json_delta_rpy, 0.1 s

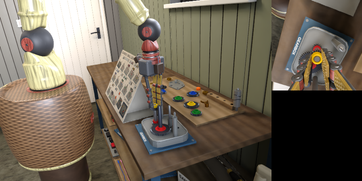R 491 -136 139, 0 0 -100, 77 63 0, 21. Base. Camera 428 -911 494, -1 93 -36, 99 -3 -10

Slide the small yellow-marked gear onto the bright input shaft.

{"arm": {"position": {"x": 0.1, "y": -0.2, "z": -11.9}, "grip": 0.09}}
